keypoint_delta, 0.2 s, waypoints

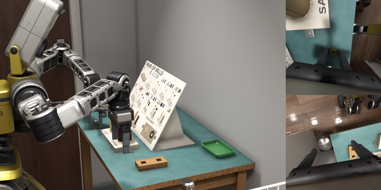R -88 609 1362, 0 100 0, -34 0 94, 110. L -231 757 1889, 0 100 0, -100 0 -8, 34. Base. Camera 773, -1 31 95, 100 2 0

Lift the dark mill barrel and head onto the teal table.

R500500500 L501473499459500496539500504 B500500500
